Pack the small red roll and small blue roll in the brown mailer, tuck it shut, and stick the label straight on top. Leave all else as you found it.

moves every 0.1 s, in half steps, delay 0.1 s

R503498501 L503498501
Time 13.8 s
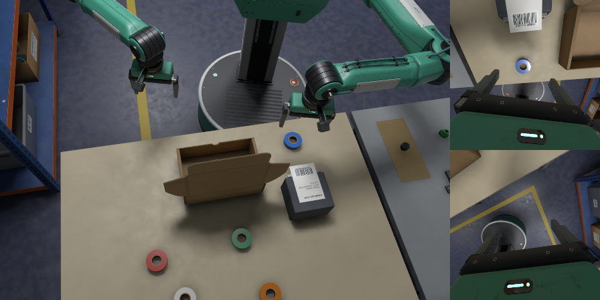C563 R461744419500600499400500508110e403703489 L570737387500600501400500508110e657694416

R501494502 L503496501
R501488502e501492497 L501488502e497492499
R503478501e501482497 L502478504e498480501
R503468503e502474495 L502470504e500474500
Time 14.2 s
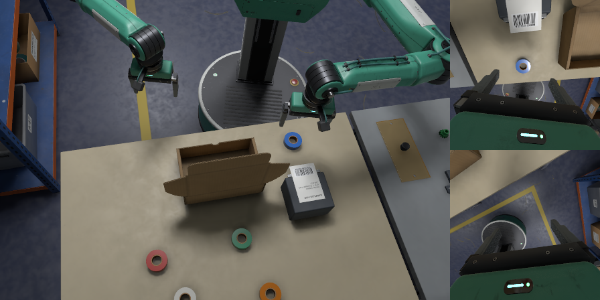C563 R461743419500600499400500508110e403702489 L570735387500600501400500508110e657693416

R502460504e502466495 L503462503e499468498
R503452501e502456495 L503452501e497458499
R503446501e502454495 L503446501e497454499
R501448502e502456495 L501448502e497454499
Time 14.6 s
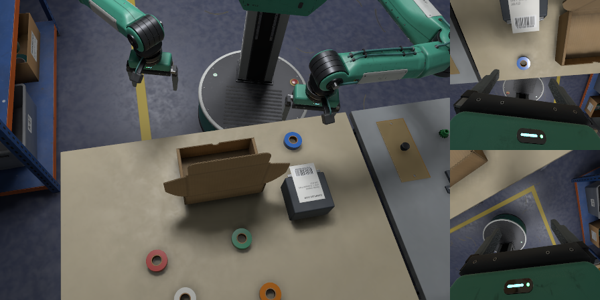C563 R461733419500600499400500508110e403694489 L570726387500600501400500508110e657685416

R501454502e501458497 L501456502e497458499
R501456502e500458496 L501456502e499458498
R503458501e500458496 L503458501e499460498
R503454503e502458495 L503454503e497458499
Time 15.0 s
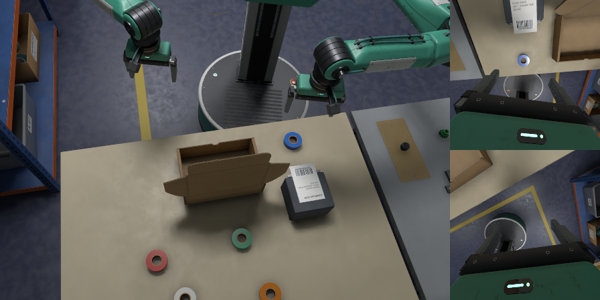C563 R461723418500600499400500508110e403684489 L570716387500600501400500508110e657675416

R503456503e502460495 L502456504e497460499
R503456501e502460495 L502456504e497462499
R501458502e501460497 L503460501e497462499
R501458502e501458497 L503458501e499460498
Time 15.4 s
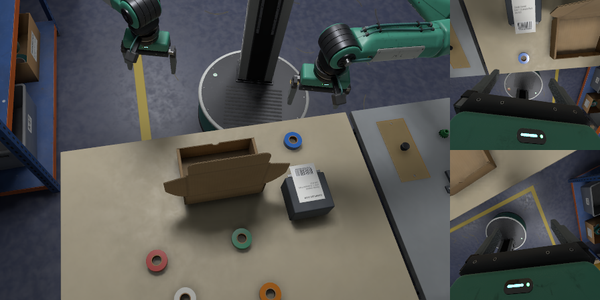C563 R461714418500600499400500508110e403675489 L570706387500600501400500508110e657666416

R503454503e502458495 L503454503e497458499
R503454503e502460495 L502456504e497458499
R503458503e502460495 L501460502e497460499
R501460502e500460496 L503460501e499462498
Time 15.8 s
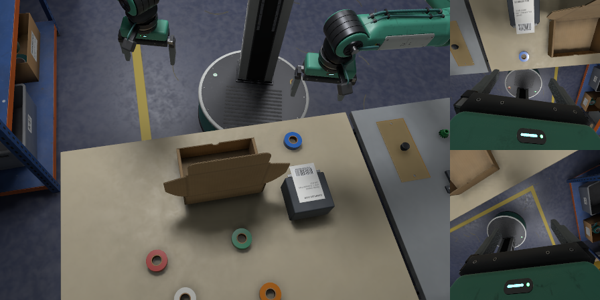C563 R461704419500600499400500508110e403665489 L570697387500600501400500508110e657656416

R501456502e502460495 L503456501e497462499
R503460501e502464495 L503462503e497464499
R503460503e502462495 L502460504e497462499
R503460503e502462495 L501460502e497464499
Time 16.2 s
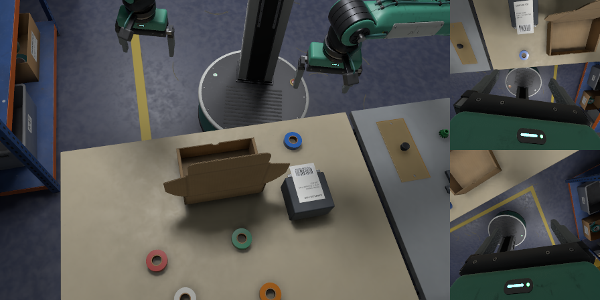C563 R461696419500600499400500508110e403657489 L570689387500600501400500508110e657647416

R501462502e502466495 L503462501e497466499
R501464502e502468495 L503466503e499468498
R503466503e501466497 L503468503e500466500
R503474503e501468497 L503474503e497470499
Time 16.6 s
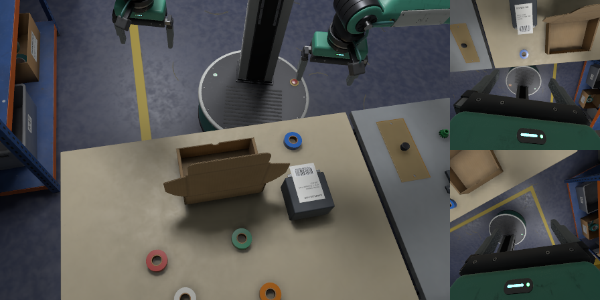C563 R461688419500600499400500508110e403649489 L570681387500600501400500508110e657639416

R501484502e501480497 L503484503e497484499
hold
R503496501
hold
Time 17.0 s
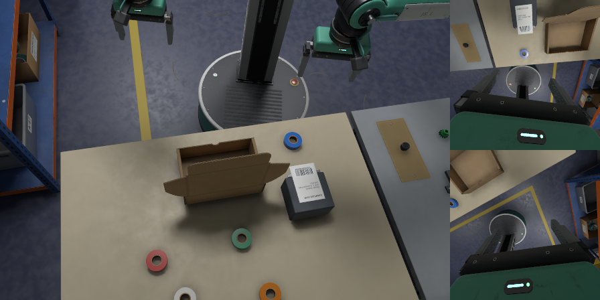C563 R461686419500600499400500508110e403644490 L570678387500600501400500508110e658635416

hold
hold
B501499501
B504494503
B508486507
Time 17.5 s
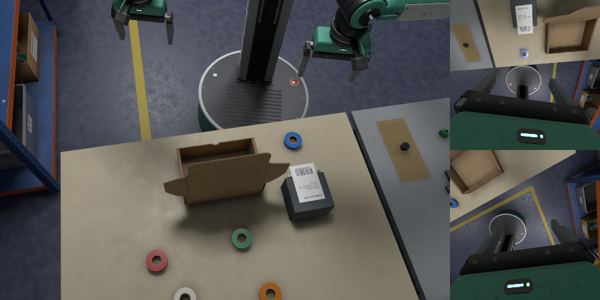C563 R461685418500600499400500508110e403644489 L570678387500600501400500508110e658635416

B514476512
B520468516
B524461520
B528455523
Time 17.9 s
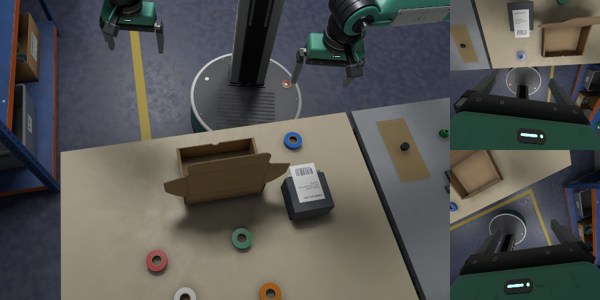C563 R454685408499600499400499504110e394644478 L564678381500600501400500504110e651635415

B531450525
B534447527
B535445528
B535445529
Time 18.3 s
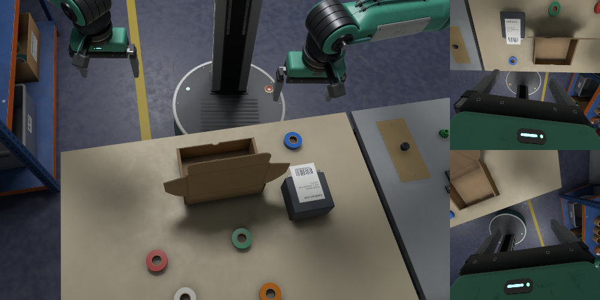C563 R441685387500600499400500496110e377644454 L553678369500600501400500496110e638635410

B534446528
B533448527
B531451525
B527456522
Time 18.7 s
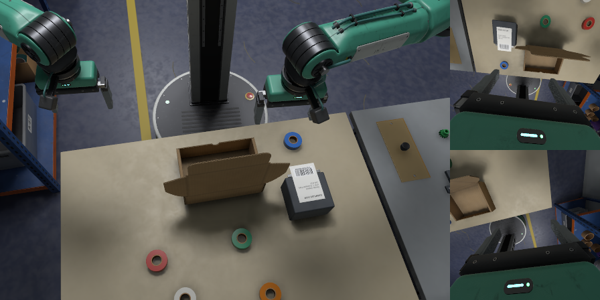C563 R429685364500600499401500488110e359644425 L542678355500600501401500488110e623635403

L503498504 B523463519
B518470515
B513478511
B508487507
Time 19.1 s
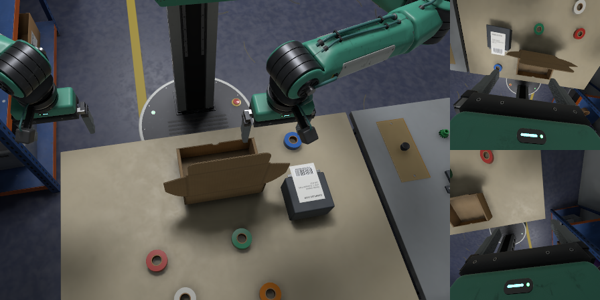C563 R422686348500600500402500482110e348644403 L535678346500600501402500482110e613635398

hold
hold
hold
hold
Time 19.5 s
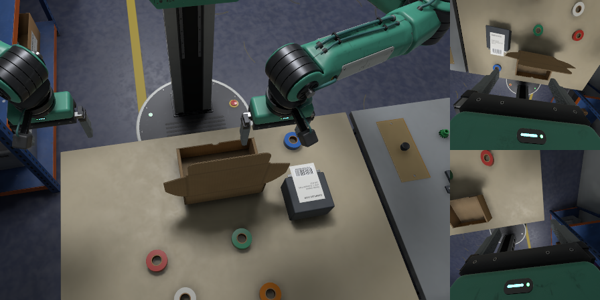C563 R422685347500600499402500481110e347644399 L535678345500600501402500481110e612635397

hold
hold
hold
hold
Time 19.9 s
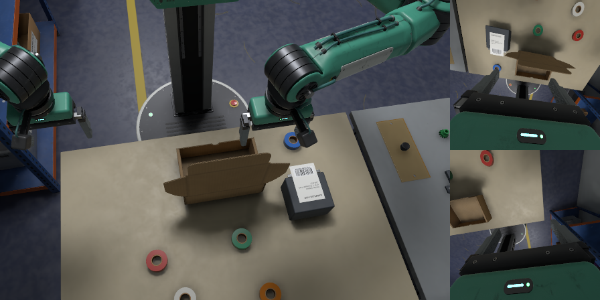C563 R422686346500600499402500481110e347644399 L535678345500600501402500481110e611635397

hold
R503498504
R507500505501502496500
R515500508503504491500
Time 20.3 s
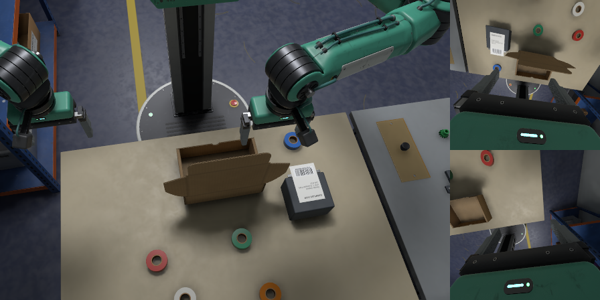C563 R422685346500600499402500482110e347644399 L535678345500600501402500481110e611635397

R526500510506504487500
R535500515509506482500
R543498518510510476500
R552496522514514472500e500502500
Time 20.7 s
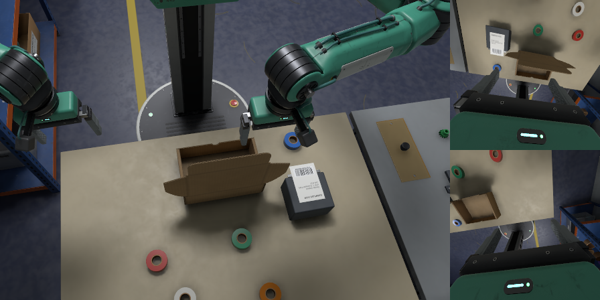C563 R428686349512599505402513486110e347645399 L535678345500600501402500481110e611635397

R559492525517516469500e502502498
R566484524521520464500e502506498
R573476525526524460500e500508500
R576466523530526457500e502508498
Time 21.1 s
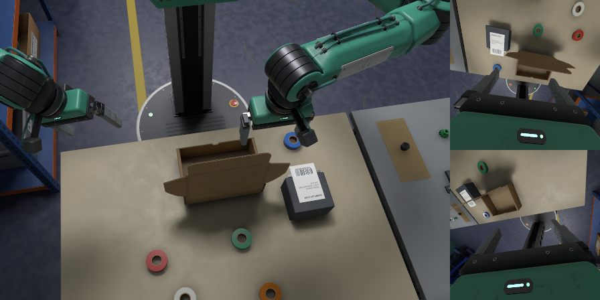C563 R441684353538591515408538503110e346645399 L535678345500600501402500481110e611635397

R576454519533530454500e500506500
R577442512539536451500
R573432503545540450500
R565424490551544452500e502510500
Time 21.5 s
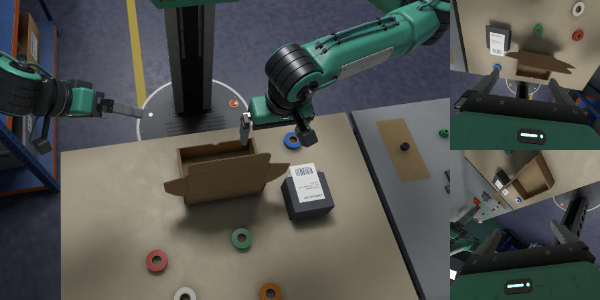C563 R458673356571566523431561538110e346647400 L535678345500600501402500481110e611635397

R557416473557546451500e498508502
R544414459563548450500e500512502
R530414443569552451500e499510504
R515420425575552452500e497508505
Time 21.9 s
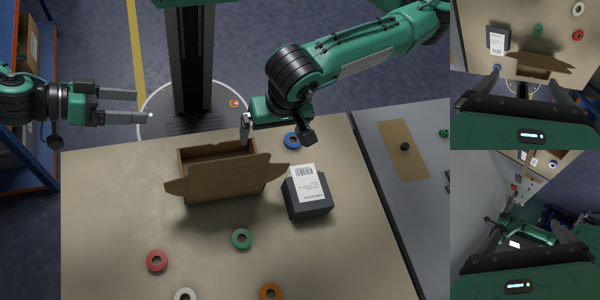C563 R469656349596525514475551582110e346649401 L535678345500600501402500481110e611635397

R498434409580552453500
R480452398584552455500
R465472390588552456500
R452496388591552458500e499510504
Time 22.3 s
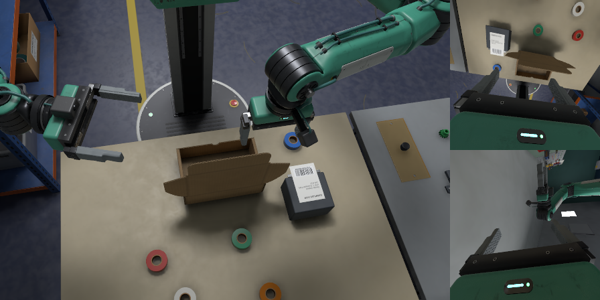C563 R467643328597493479520492598110e345651402 L535678345500600501402500481110e611635397

R445520393593550459500e500508502
R445538409593544459500e502510500
R461546433591536460500
R479550455589528460500
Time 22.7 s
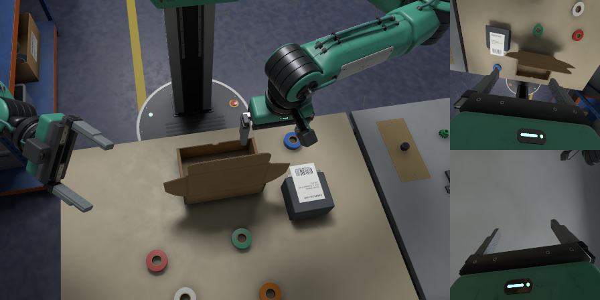C563 R456649306581493441535425556110e345653403 L535678345500600501402500481110e611635397

R494554473585524460500e510512486
R500558486583520463500e512518486
R500566498584518467500e510516488
R488574504583520475500e509512491
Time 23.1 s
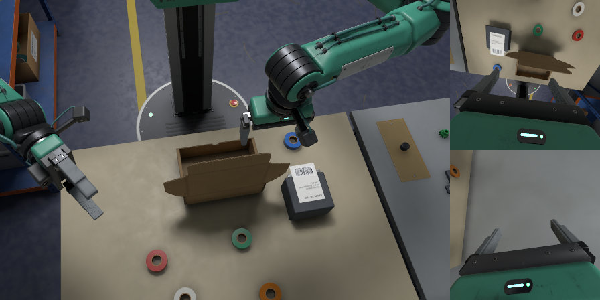C563 R454661300570515430512401492110e346655401 L535678345500600501402500481110e611635397

R476582512580522483500
R469582523577522490500
R471574535574518493500e500502500
R477564546570514493500e502510500
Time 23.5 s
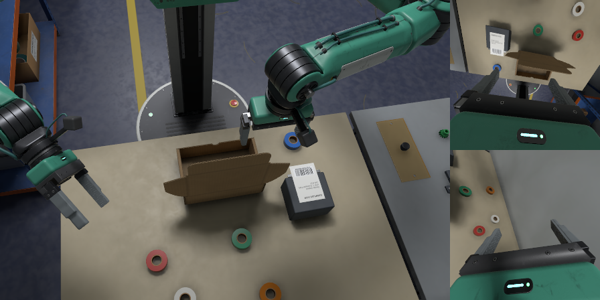C563 R448680303563548438494424435110e347656401 L535678345500600501402500481110e611635397

R482552555566510496500e502508500
R487540559560508497500e504508497
R491530558552506496500
R494522556546502495500
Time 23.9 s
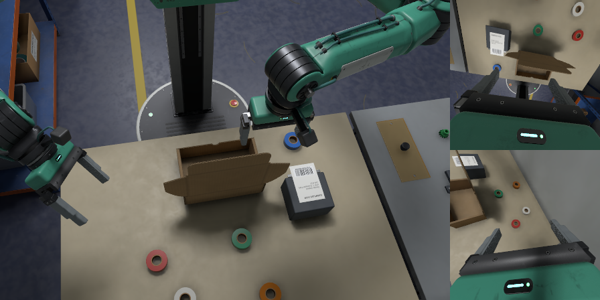C563 R444691314561570462485463408110e346657402 L535678345500600501402500481110e611635397

R496512549540500496500
R497508545534500499500
R500504538526500498500
R500500528520500499500
